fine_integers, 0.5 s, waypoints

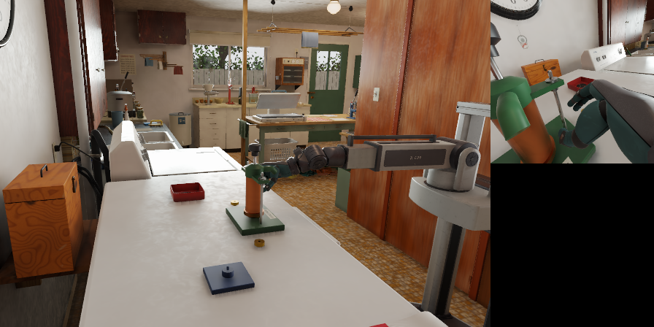R 802 30 1036, 67 39 -63, 60 -78 16, 44, tips 15 17 122, 23 76 123, 6 76 123, -8 31 78, -18 32 71. Base. Camera 1054 1158 1414, -18 -95 -25, -98 18 2
80221,2964,103604,-25422,-9680,-12780,4419,1514,1665,12234,2337,7570,12302,638,7597,12306,-835,3145,7829,-1830,3209,7075,0,0,0

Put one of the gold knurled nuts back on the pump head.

84545,-1576,101441,-24680,-16751,-7353,4031,1493,1990,12184,2337,7463,12301,627,7454,12240,-935,3145,7829,-1766,3213,6988,-5,-4,0
